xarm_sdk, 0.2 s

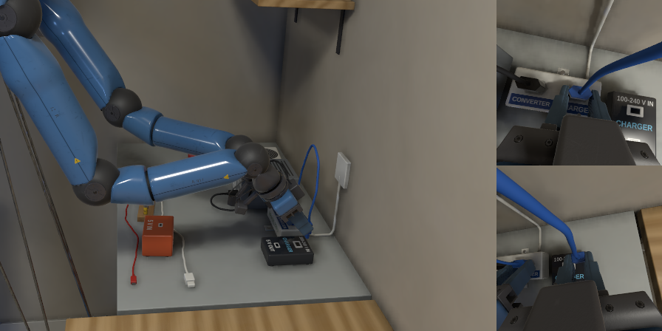R 680 -207 109, 62 12 -77, 7 -99 -9, 19. L 686 -64 58, 61 0 -79, 1 -100 0, 33. Base. Camera 274 -1398 782, 20 90 -39, 98 -19 7
right.set_servo_cartesian([679.5, -207.3, 109.1, -173.2, -38.7, 0.0])
right.set_gripper_position(168)
left.set_servo_cartesian([686.0, -63.6, 57.9, 179.9, -37.7, 0.5])
left.set_gripper_position(300)
base.move(0.0, 0.0, 0.0)

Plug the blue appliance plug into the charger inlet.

right.set_servo_cartesian([678.6, -207.0, 109.4, -173.2, -38.8, 0.0])
right.set_gripper_position(0)
left.set_servo_cartesian([685.1, -62.8, 59.5, 179.9, -37.7, 0.0])
left.set_gripper_position(426)
base.move(0.2, 0.0, 0.0)
